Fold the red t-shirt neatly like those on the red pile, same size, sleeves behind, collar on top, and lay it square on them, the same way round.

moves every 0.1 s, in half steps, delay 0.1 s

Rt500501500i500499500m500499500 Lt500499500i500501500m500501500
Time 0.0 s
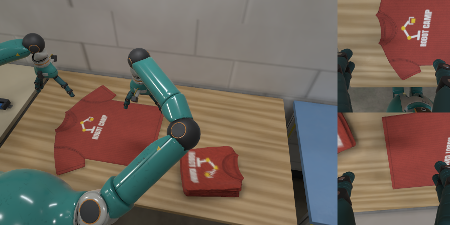C549 R474698423500600499403500525126t500425646i512574647m488574647e507652359 L378701450500600499597500474126t500575645i512426647m488426647e311656420

R501504503500496500500t500503501i500498501m500498501 L501504503500496500500t500497501i500502501m500502501
R502512508500490500500t500507503i500495502m500495502 L500512507500490500500t500493503i500505502m500505502
R503518514500484500500t500503501i500498501m500498501 L501518510500484500500t500497501i500503501m500503501
R504520517500482500500t500510503i500492502m500492502 L502520513500482500500t500489503i500509502m500509502
R504522517500480500500t500500498i500498499m500498499 L502520513500480500500t500499498i500502499m500502499
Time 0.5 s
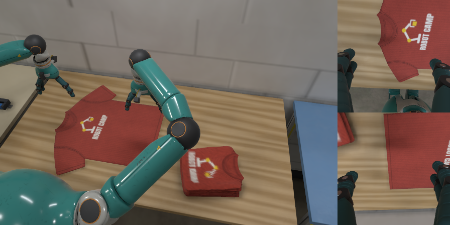C549 R474701425500600499401500517123t500430647i512570648m488570648e507653360 L379704452500600499599500483123t500570647i512430648m488430648e311657420

R504526517500478500500t500500497 L502522515500478500500t500498500i500502500m500502500
R504528519500476500500t500498497i500501498m500501498 L502526515500476500500t500490501i500507501m500507501
R506528520500474500500t500499499i500502499m500502499 L501528517500474500500t500500499i500498499m500498499
R505530522500472500500t500509502i500493501m500493501 L501528517500472500500t500494501i500505501m500505501
R505532522501472498500t500504500i500497499m500497499 L503528518501472498500t500504497i500498498m500498498
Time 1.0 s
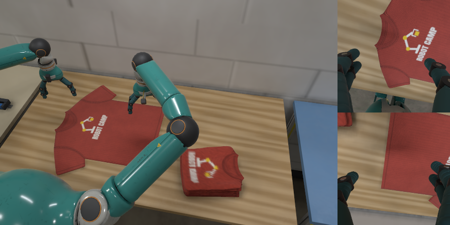C549 R476708430500600499400500494119t500432646i512568647m488568647e507657364 L379711456500600499600500505109t500562648i512436648m488436648e312659422

R506534525503470499500t500504499i500497499m500497499e496510514 L502532520500470500500t500500498i500501498m500501498
R506536525502468501500i500498499m500498499 L502534520500468500500t500500498i500501498m500501498
R506536525500468500500t500501500i500496500m500496500 L503534521502468501500t500497499i500502499m500502499
R507536526500468500500t500503500i500495500m500495500 L503534521502468501500t500496500i500505500m500505500
R506538528500468500500i500495500m500495500 L501536522500466500500i500505500m500505500e510508506
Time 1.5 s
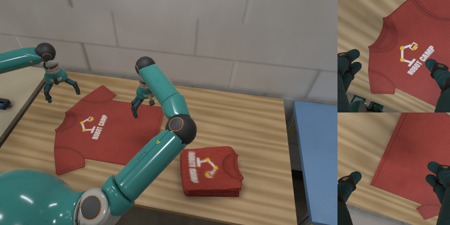C549 R477718437500600499406500465107t500437645i512561647m488561647e506661369 L380720462500600500594500534106t500561646i512438647m488438647e314663424

R506540528500466500500t500504500i500495500m500495500 L502536523501466498500t500497500i500506500m500506500e508506505
R506538528501466498500t500509500i500495500m500495500 L502534523501466498500t500492500i500505500m500505500
R506538528503466499500t500509500i500494500m500494500 L502536523500466500500t500492500i500506500m500506500
R507538526500466500500t500509500i500495500m500495500 L502536523500466500500t500492500i500505500m500505500
R507538526500466500500t500507500i500494500m500494500 L503534521500466500500t500494500i500506500m500506500
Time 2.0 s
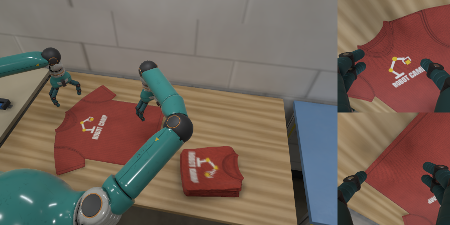C549 R479728445500600499422500437089t500447645i512554647m488554647e504667374 L380730468500600499578500563089t500553646i512446647m488446647e317666426

R506536525501468498500t500506500i500495500m500495500 L502534520500468500500t500494500i500505500m500505500
R505536526503468499500t500505500i500494500m500494500 L502534520502468501500t500494500i500506500m500506500
R506536525502468501500t500506500i500495500m500495500e488516519 L502532520502470501500t500494500i500505500m500505500
R507534523500470500500t500505500i500495500m500495500 L502532520501470498500t500495500i500505500m500505500
R507530523501472498500t500505500i500495500m500495500 L502530520501470498500t500495500i500505500m500505500
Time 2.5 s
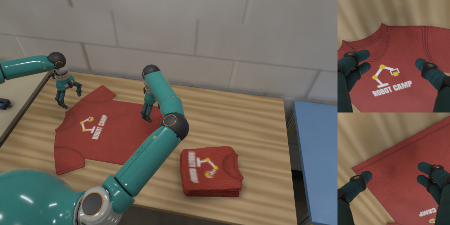C549 R481738451500600500445500417073t500456646i512546646m488546646e501673380 L381739473500600500556501583073t500544646i512454646m488454646e321670428

R504530524500472500500t500499500i500495500m500495500 L503528518500472500500t500501500i500505500m500505500
R503530521500474500500t500504500i500495500m500495500 L503528518500474500500t500496500i500505500m500505500
R504528519500476500500t500504500i500495500m500495500 L501526517500476500500t500496500i500505500m500505500
R506526518501478498500i500495500m500495500 L500524514502478501500i500505500m500505500
R504522517503480499500t500505500i500495500m500495500 L502522513502480501500t500495500i500505500m500505500
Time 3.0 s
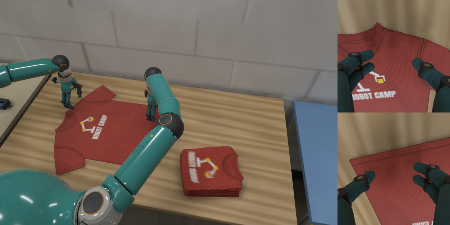C549 R482746457500600499467499406061t500461646i512539646m488539646e498679385 L381747478500600499533501594061t500539646i512461646m488461646e324674430

R503520514502482501500t500504500i500495500m500495500 L503518511500482500500t500496500i500505500m500505500
R504520512500484500500t500506499i500496500m500496500 L503516511500484500500t500496499i500502500m500502500
R504514509500488500500t500515497i500489498m500489498 L500512507501488498500t500487498i500509499m500509499
Rt500505500i500496500m500496500 Lt500496500i500503500m500503500
Rt500497501i500501501m500501501 Lt500491498i500508499m500508499
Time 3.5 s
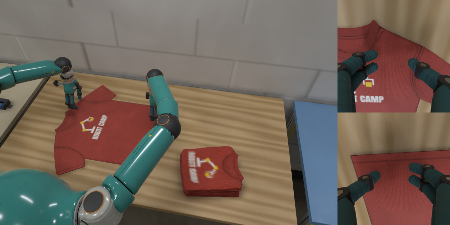C549 R483751461500600500481500402040t500472644i512530646m488530646e495683388 L382751481500600500519500598044t500529645i512468646m488468646e327677431

Ri500504501m500504501 L500500500t500506501i500498501m500498501
hold
hold
Li500498500m500498500
R500502500t500498500i500502500m500502500 Lt500503500i500497500m500497500
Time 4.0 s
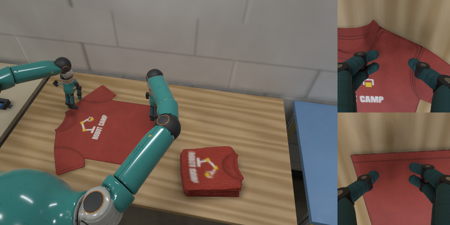C549 R483751460500600500481500402049t500466646i512533647m488533647e495683388 L382751481500600500519500598048t500533646i512468647m488468647e327677431

R500506500 L500506500
R499510502t500495500i500504500m500504500 L500510500t500505500i500496500m500496500
R499514502t500496500 L500514500
R498516499t500495500i500505500m500505500 L500516500t500505500i500495500m500495500e506500499
R498516499t500496500i500504500m500504500 L500516500
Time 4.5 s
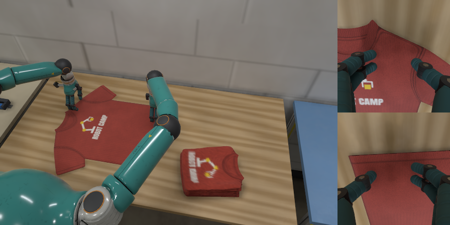C549 R483753461500600500481500402057t500462646i512536647m488536647e495685388 L382753481500600500519500598057t500538646i512464647m488464647e327678431

R500516500t500496500i500505500m500505500 L502514501t500504500i500495500m500495500
R500514500t500497500 L500514500
R500510500 L500512500
R500504500
hold
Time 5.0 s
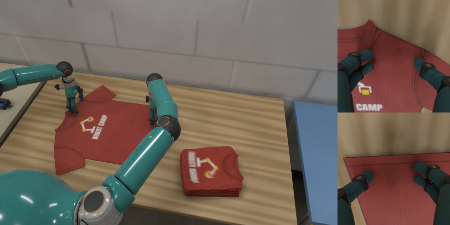C549 R483757461500600500481500402066t500458646i512541647m488541647e495687388 L382757481500600500519500598066t500542646i512459647m488459647e327679432

hold
R500502500 L500500500
R500504500 L500504500
R500506500 L500506500
R500506500 L500508500
R500506500 L500508500
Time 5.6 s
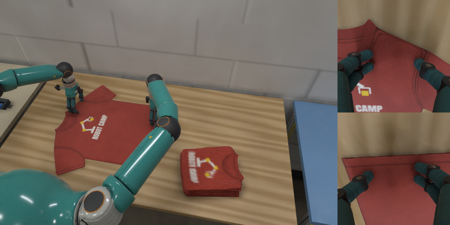C549 R483758461500600500481500402066t500458646i512541647m488541647e495687388 L382758481500600500519500598066t500542646i512459647m488459647e328680432

R500506500 L500508500
R500508500 L500506500
R500508500 L500506500
R500510500 L500508500
hold
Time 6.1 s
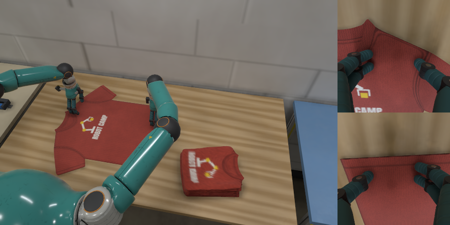C549 R483759461500600500481500402066t500458646i512541646m488541646e495688388 L382759481500600500519500598066t500542646i512459647m488459647e328680432

R500508500 L500508500
hold
Rt500502500i500499500m500499500 Lt500498500i500501500m500501500
Rt500507499i500495500m500495500 Lt500493500i500505500m500505500
Rt500513498i500491499m500491499 Lt500488498i500509499m500509499
Rt500513498i500489499m500489499 Lt500487498i500510499m500510499
Rt500511498i500489499m500489499 Lt500490498i500510499m500510499
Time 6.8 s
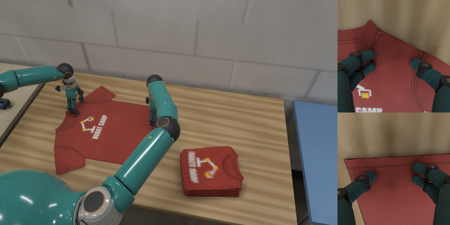C549 R483759460500600500481500402053t500466644i512537646m488537646e495688389 L382759480500600500520500598054t500534645i512463646m488463646e328681432

R502508501t500505500i500493500m500493500 Lt500495500m500507500
L498506503
Rt500500501i500498501 L498508503t500500501i500502501
R502508501t500499501m500499501 Lt500501501
L499508502m500501501
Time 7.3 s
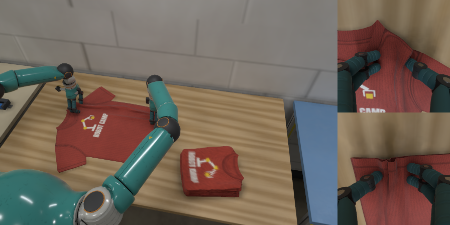C549 R483759460500600500481500402039t500472644i512529645m488529645e495688388 L382759480500600500520500598040t500528645i512471646m488471645e328681432

Rt500499501
Rt500497501i500502501m500502501 Lt500503501i500498501m500499501
Rt500493501i500505501m500505501 Lt500506501i500495501m500495501
Rt500492501i500507501m500506501 Lt500508501i500494501m500494501
Rt500493500i500507501m500507501 L499508502t500507500i500493501m500494501
Rt500494500i500507501m500507501 Lt500506500i500493501m500493501
Ri500507501m500507501 Li500493501
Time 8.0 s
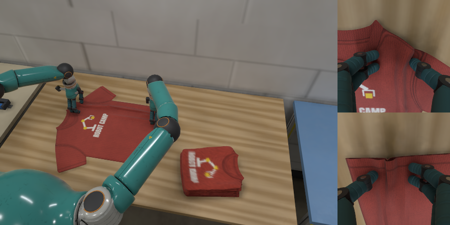C549 R483759461500600500481500402050t500465645i512532646m488532646e495688389 L382759481501600500519500598050t500536646i512468646m488468646e328681432

Rt500497500 Lt500503500m500494501
R500508500t500501500i500501501m500501501 Lt500499500i500499501m500499501
Rt500508499i500495500m500495500 Lt500492499i500505500m500505500
Rt500516497i500488498m500488498 L498508499t500485497i500511498m500511498
Rt500521495i500484497m500484497 Lt500480495i500515497m500515497
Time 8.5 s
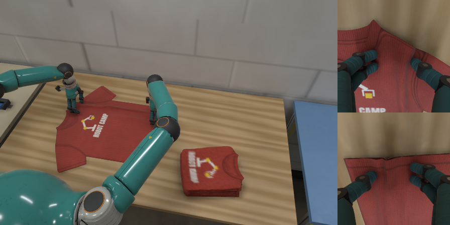C549 R483759461500600500481500402050t500466645i512533646m488533646e495688389 L382759480500600500520500598049t500534645i512467646m488467646e328681432

R502508501t500517495i500485497m500485497 Lt500484496i500514497m500514497
Rt500509498i500491499m500491499 Lt500492499i500509499m500509499
R500506500t500501502i500496501m500496501 L499504502t500499501i500503501m500504501
R500506500t500497503i500500502m500499502 L499504502t500503503i500500502m500501502
Rt500496503m500501502 L499506502t500504502m500499502
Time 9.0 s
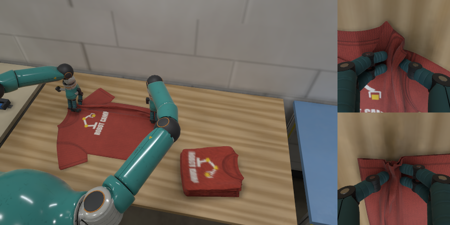C549 R483759461500600500481500402016t500483642i512517644m488517644e495688388 L382760480500600500519500598018t500518642i512482644m488482644e328681432

R500508500i500501502 L499508502t500503502i500499502
R500510500t500497502
Ri500502502 Lt500502501i500498501m500498501
Rm500502501 Lt500502501i500498501
R502510501t500495501i500506501m500505501 Lt500504501i500495501m500495501
Rt500491502i500510502m500509502 L499508502499500502500t500508502i500491502m500491502
R500508500t500490501i500512501m500511501 Lt500509502i500489502m500490502
Rt500490501i500512501m500511501 Lt500509501i500490501m500490501
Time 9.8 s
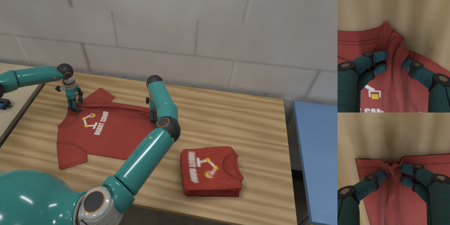C549 R483759461500600501481501402023t500478644i512519645m488519645e495688388 L382759481500600500519500598025t500522644i512480645m488480645e328681432

Rt500492500i500511501m500510501 Lt500507500i500491501m500491501
Rt500494501i500509502m500508502 Lt500506500i500492501m500492501
Ri500507502m500507502 L500508500i500493501m500493501
Rt500499500i500503501m500503501 Lt500501500i500498501m500498501
Rt500512497i500493499m500493499 Lt500489498i500507499m500507499
